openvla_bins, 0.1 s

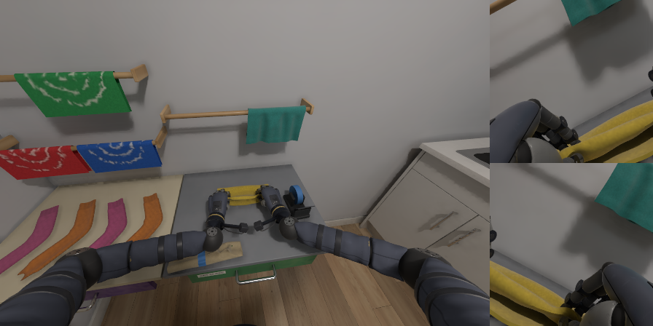R 63 149 733, -31 18 93, -11 -98 16, 1, tips 17 41 123, 21 58 126, 4 56 125, -12 57 120, -27 52 109. L -75 160 717, 13 14 98, 11 98 -15, 1, tips 16 -41 123, 22 -58 126, 4 -56 125, -12 -57 121, -28 -54 109. Base. Head 0 39. Camera 1407, 0 -78 -63

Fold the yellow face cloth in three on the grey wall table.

128 130 127 128 128 128 0 128 128 128 128 128 128 128 128 128 128 128 128 128 128 128 128 131 127 128 128 128 0 128 128 128 128 128 128 128 128 128 128 128 128 128 128 128 128 128 128 128 128
